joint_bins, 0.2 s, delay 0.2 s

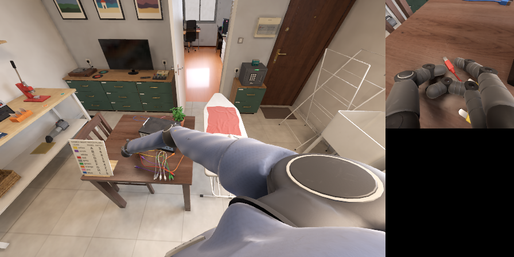R joints 62 2 -110 39 -16 -39 -134, 1091 2 760, 77 -12 -63, -27 -95 -15, 0, tips 0 -19 166, 15 18 178, -15 -25 119. Torso joints 912. Base. Camera 128 -48 1732, 61 -39 -69, -54 -84 0

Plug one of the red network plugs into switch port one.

128 128 128 128 128 128 128 0 128 132 127 128 125 127 128 128 128 128 128 128 128
